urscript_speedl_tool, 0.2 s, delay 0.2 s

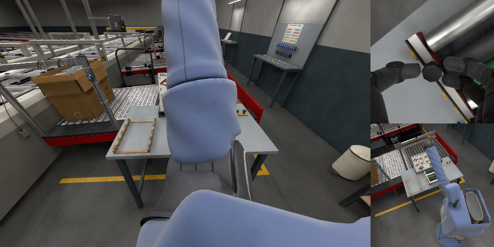R 149 554 666, 0 100 -1, -82 1 57, 33, tips 0 -29 157, 15 26 159, -15 27 159. Base. Head -74 37. Camera 654, 0 60 80, 100 0 0

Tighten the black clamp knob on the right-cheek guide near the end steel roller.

speedl(in_tool([0.001, -0.003, 0.000, 0.03, 0.00, -1.79]), a=5)
rq_move(198)
set_thumb([0.000, 0.000, 0.000])
set_index([0.000, 0.000, 0.000])
set_middle([0.000, -0.009, -0.002])
set_base([0.000, 0.000, 0.00])
set_head([0.00, 0.00])
